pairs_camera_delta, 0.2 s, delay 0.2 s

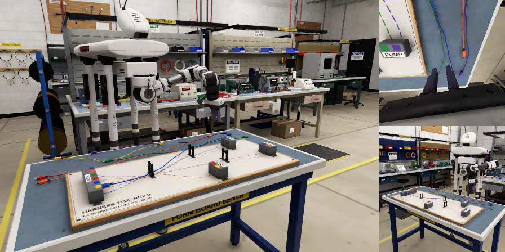R 150 -38 1353, 20 90 40, -65 -18 73, 21. Base. Camera 437, -1 -97 -25

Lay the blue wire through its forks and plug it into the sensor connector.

position x=+61 y=-15 z=+80 rotation rx=+2.4 ry=-1.3 rz=-3.8 | base forward=+0 left=+0 turn_left=+0.0
